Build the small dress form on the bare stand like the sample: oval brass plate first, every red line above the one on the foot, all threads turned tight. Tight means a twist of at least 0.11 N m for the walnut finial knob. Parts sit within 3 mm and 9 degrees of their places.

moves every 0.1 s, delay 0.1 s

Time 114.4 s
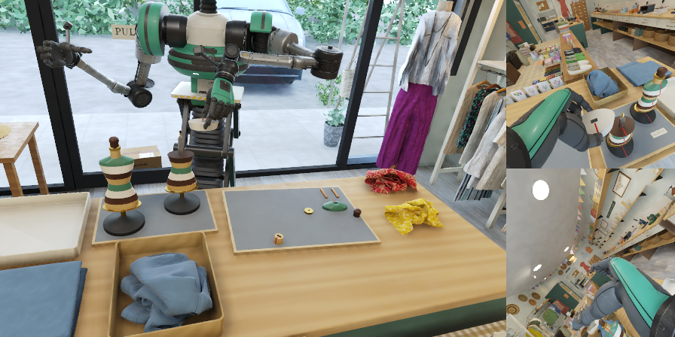C528 R370554520580484442440479423096t515488623i521606624m504606625r487607622l472604602e385618623 L472596500461591488472500596030t515485624i515426625m507455563r490458556l478458551e567556551

hold
L500500500
L496500499
L490500497
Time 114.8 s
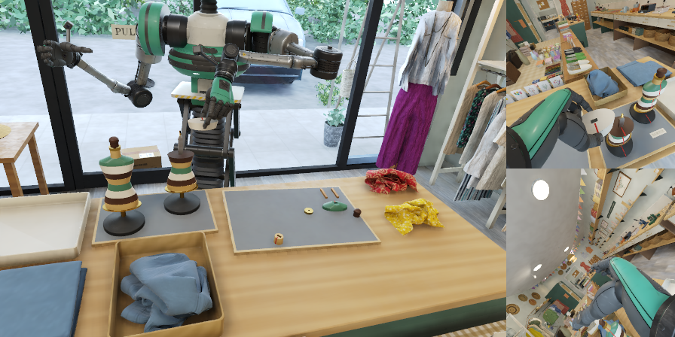C528 R370554520580484442440479423096t515488623i521606624m504606625r487607622l472604602e385618623 L471596500461591489472500596030t515485624i515426625m507455563r490458556l478458551e566556551

L482500495
L474500492
L470501491
L472501492500499500500e474500483
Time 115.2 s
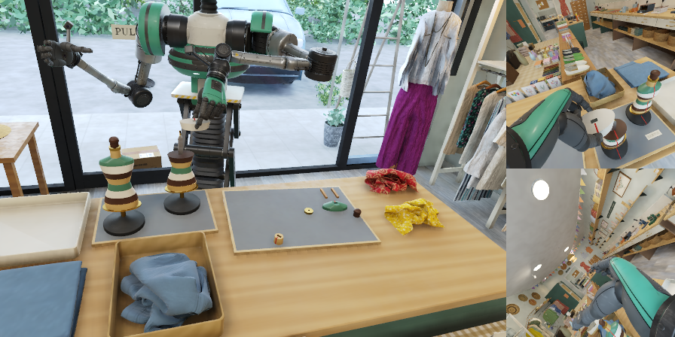C528 R370554520580484442440479423096t515488623i521606624m504606625r487607622l472604602e385618623 L464596497461591489472500596030t515485624i515426625m507455563r490458556l478458551e560557546

L480502495
L490504497
L497506499
L501506500
